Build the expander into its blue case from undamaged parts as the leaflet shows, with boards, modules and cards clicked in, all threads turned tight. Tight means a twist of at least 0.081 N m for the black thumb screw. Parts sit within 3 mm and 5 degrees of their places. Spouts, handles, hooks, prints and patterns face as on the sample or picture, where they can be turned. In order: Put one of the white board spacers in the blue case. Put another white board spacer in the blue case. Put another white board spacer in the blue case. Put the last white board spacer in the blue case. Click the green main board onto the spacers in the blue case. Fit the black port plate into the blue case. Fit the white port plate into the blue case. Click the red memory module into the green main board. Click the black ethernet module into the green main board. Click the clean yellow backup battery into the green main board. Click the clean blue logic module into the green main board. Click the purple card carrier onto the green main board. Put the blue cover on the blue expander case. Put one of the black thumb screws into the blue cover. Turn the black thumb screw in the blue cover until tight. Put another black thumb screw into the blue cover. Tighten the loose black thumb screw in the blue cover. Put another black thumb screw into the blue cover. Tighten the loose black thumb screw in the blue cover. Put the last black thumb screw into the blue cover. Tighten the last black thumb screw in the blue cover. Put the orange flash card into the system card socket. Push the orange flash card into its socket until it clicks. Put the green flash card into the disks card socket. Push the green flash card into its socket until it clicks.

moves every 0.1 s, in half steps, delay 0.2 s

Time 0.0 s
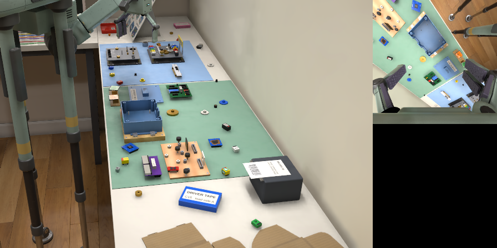C529 R464627625500600500413500549120e454601708

hold
B498499497
B494498490
B489496480
B484493470
B478491461
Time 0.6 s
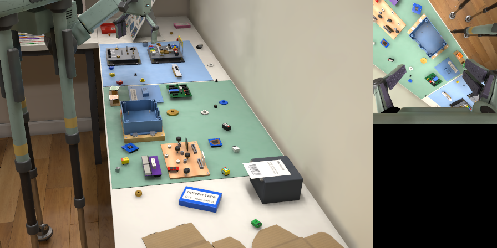C529 R463627620500600500414500551120e456601703

B473490453
B468489444
B465487438
B461486431
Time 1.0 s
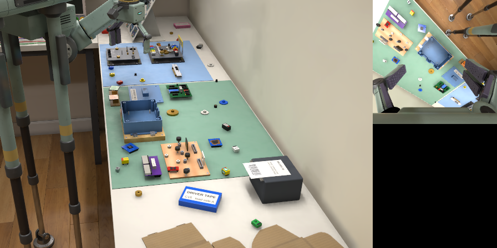C529 R457627589500600500424500565120e462601676

B459486427
B457486424
B456485423
B456485424
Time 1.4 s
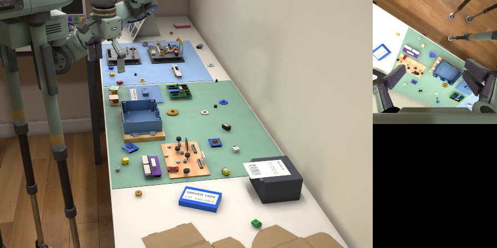C529 R442627553500600500438500578120e465601633

B457485424
B459486427
B461486430
B462487434
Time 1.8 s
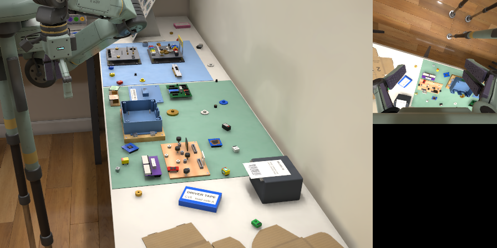C529 R417627516500600500457500590120e457601588

B466488440
B470489447
B475491455
B480492464
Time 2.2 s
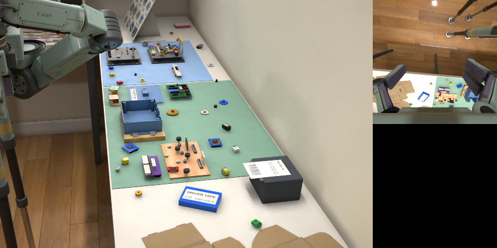C529 R390627491500600500475500597120e443601555

B485494473
B491496483
B496498492
hold
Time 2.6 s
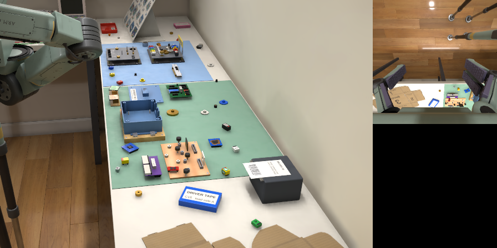C529 R376627480500600500484500599120e435601540

hold
hold
hold
R521508517
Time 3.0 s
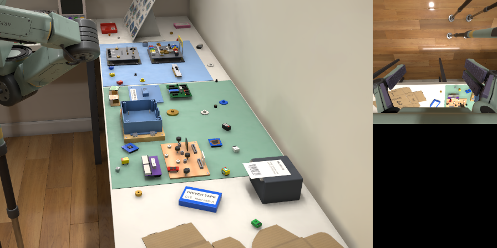C529 R376627480500600500484500599120e435601539

R546518535
R572526552500498500500
R588532565
R595536570500498500500
R595536570e548538602
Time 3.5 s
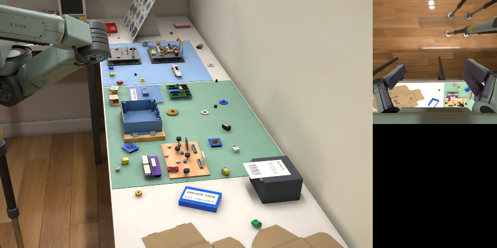C529 R390632491500600500483500599120e446607553

R597536571503498500500e535526618
R596536572503496500500e520514630
R596536572e507512630
R596536572502498499500e498514625
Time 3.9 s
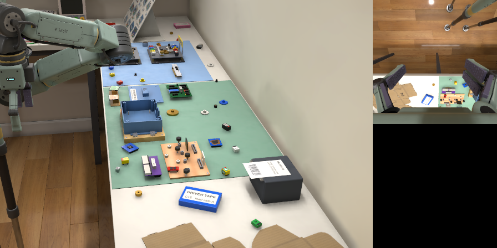C529 R408639504499600500482500598120e454614578

R595536570502498499500e485508622
R597536571502498499500e479510614
R596534572502498499500e471508605
R595534570502496499500e471516592
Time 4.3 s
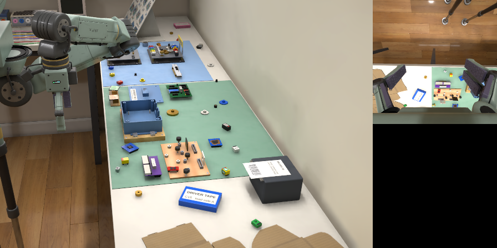C529 R429647520499600500480500598120e452617605

R593534569e465508582
R595536567e469516571
R597536571500498497500e464508564
R597536571e467508557
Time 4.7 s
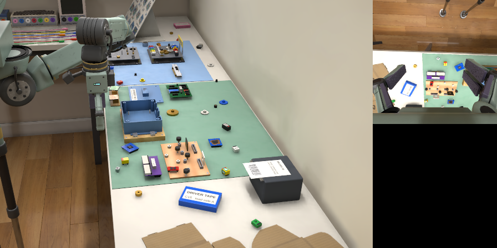C529 R452656537499600500478500598120e445621623

R593534569500496497500e478520543
R593534569e481514533
R593536569500498500500e480502526
R592534567502498499500e488504517
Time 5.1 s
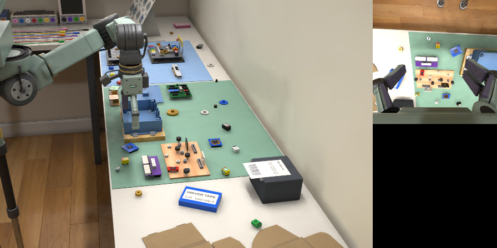C529 R471663551500600500476500597120e439624634

R577528554
R557520539500498497500
R531510519
hold
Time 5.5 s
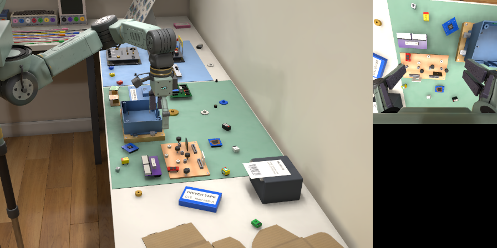C529 R489670565499600500475500597120e438626637

hold
hold
hold
hold
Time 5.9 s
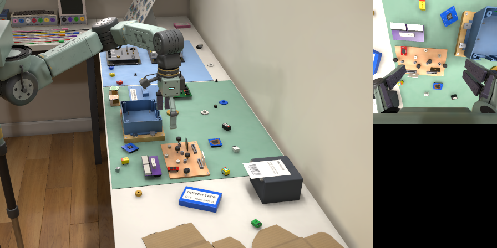C529 R491671566500600500475500597120e438627637

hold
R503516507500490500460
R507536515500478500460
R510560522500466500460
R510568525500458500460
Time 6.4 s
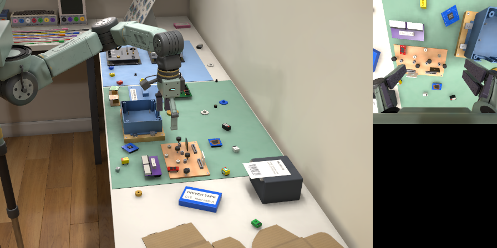C529 R492675568500600500467500594114e437628638

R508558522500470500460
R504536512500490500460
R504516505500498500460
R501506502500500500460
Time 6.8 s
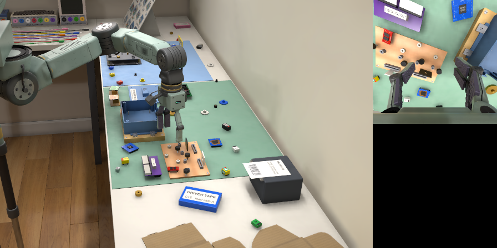C529 R494686572500600500449500586079e436633641

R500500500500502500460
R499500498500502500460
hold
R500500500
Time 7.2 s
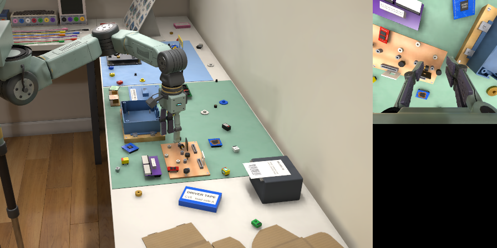C529 R494687572500600500449500586043e436633641

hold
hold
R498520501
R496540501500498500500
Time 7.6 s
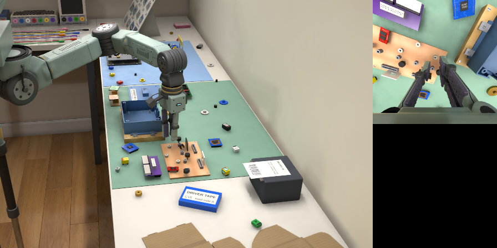C529 R494687572500600500449500586021e436633641

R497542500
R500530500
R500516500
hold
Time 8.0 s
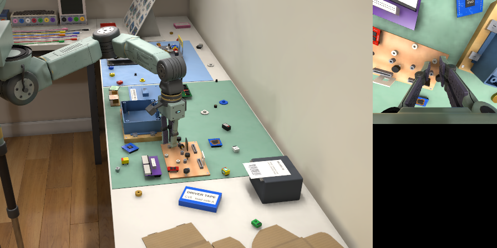C529 R493695572500600500448500586021e436637642

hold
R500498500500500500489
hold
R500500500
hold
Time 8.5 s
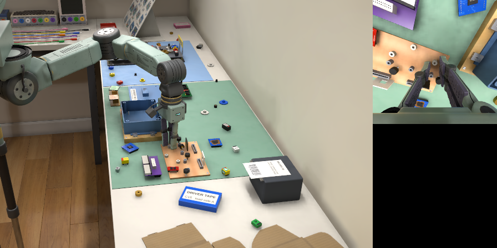C529 R493695572500600500448500586019e436637642

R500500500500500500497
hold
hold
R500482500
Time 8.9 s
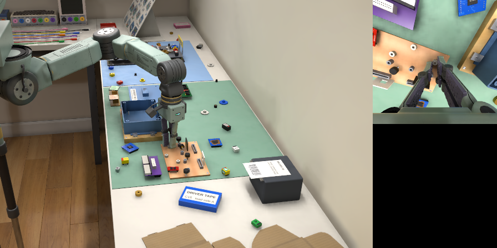C529 R493695572500600500448500586011e436637642

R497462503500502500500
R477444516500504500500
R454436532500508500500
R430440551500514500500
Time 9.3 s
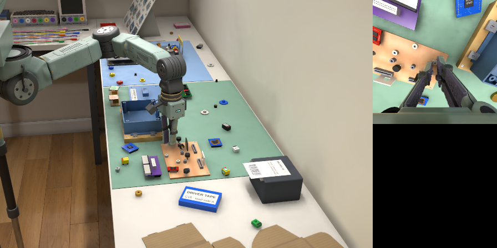C529 R492690573500600500449500586011e434634643

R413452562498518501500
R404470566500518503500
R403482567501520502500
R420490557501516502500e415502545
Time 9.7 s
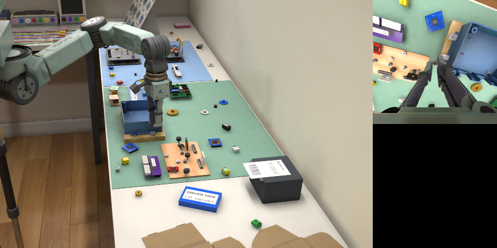C529 R476678584501600499459501591011e417630655

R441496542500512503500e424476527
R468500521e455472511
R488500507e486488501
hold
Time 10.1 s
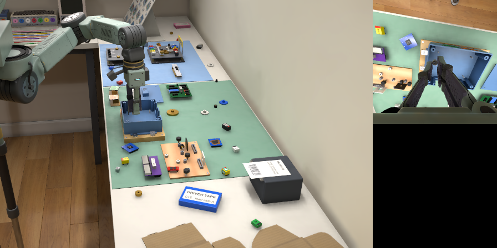C529 R461676595500600500469500595011e402627662

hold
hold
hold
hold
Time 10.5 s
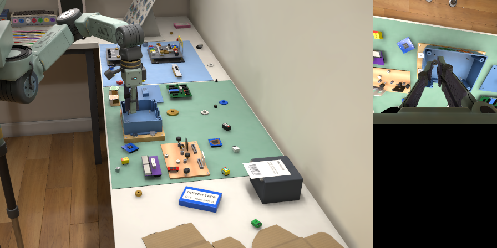C529 R460676595500600500469500595011e402627662

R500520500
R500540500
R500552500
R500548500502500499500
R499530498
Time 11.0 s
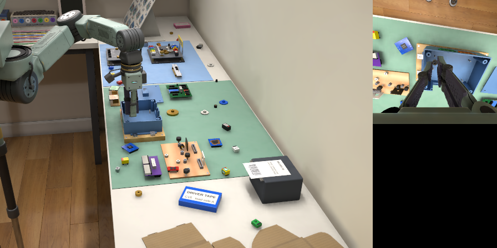C529 R461682595499600500469500595011e402631663

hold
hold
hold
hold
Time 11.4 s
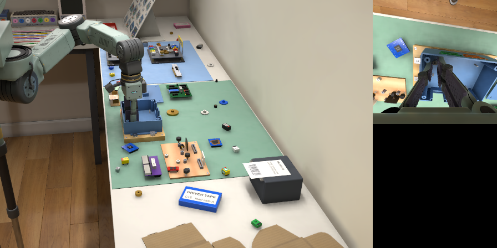C529 R460687595500600500469500595011e402633663

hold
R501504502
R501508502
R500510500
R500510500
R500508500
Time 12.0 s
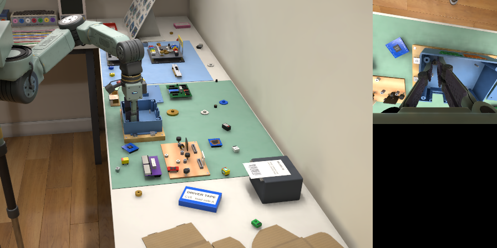C529 R460689595500600500469500595011e402633663

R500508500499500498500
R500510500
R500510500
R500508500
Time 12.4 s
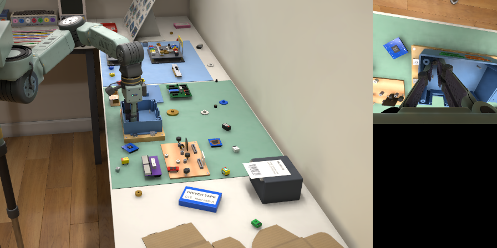C529 R460691595501600500469500595011e402634664

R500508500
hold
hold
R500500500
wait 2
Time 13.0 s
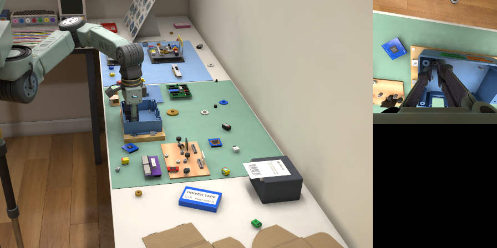C529 R460692595501600500469500595011e402635664

hold
hold
hold
R500500500500500500504
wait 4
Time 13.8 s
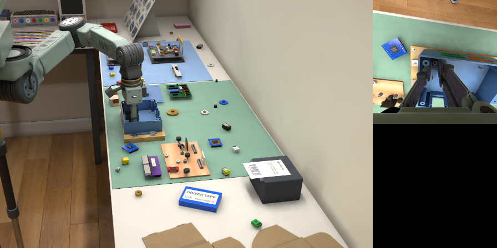C529 R460692595501600500469500595015e402635664

hold
R498484501
R500464500
R503444495
R512438486498496501506
R527454466498468501500
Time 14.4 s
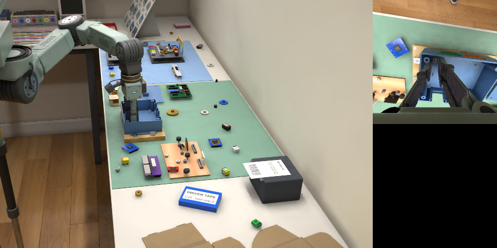C529 R461682594501600500468500595015e402631663

R543480445500436500500
R555500431500420500500
R558508423500414500500
R562516420500412500500e586496441
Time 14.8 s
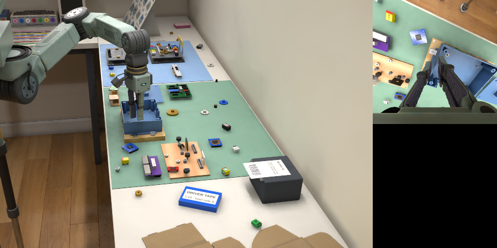C529 R469679584500600500434500575019e414623655

R562522420499414498500e584508438
R562528420499416498500e574496433
R560528424500420497500e565490430
R548522436500432497500
